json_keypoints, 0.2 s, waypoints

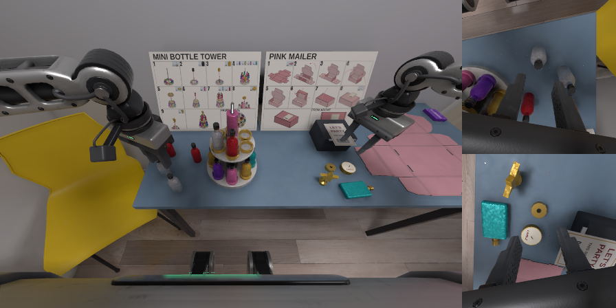R 419 -368 142, 0 0 -100, 89 45 0, 46. L 340 181 170, -1 0 -100, 41 91 0, 35. Base. Head 0 53. Camera 115 0 491, 61 0 -80, 0 -100 0
{"right": {"points": [418.9, -367.9, 262.4, 389.4, -382.6, 142.5, 447.8, -352.8, 142.4]}, "left": {"points": [340.2, 180.8, 289.8, 350.7, 205.8, 169.7, 328.4, 156.0, 169.8]}, "base": [0.0, 0.0, 0.000], "head": [-0.002, 0.919]}

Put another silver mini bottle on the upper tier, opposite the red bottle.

{"right": {"points": [418.8, -368.1, 261.8, 389.2, -382.7, 141.8, 447.7, -352.9, 141.7]}, "left": {"points": [339.1, 179.9, 251.3, 350.0, 204.8, 131.3, 328.7, 154.6, 131.3]}}
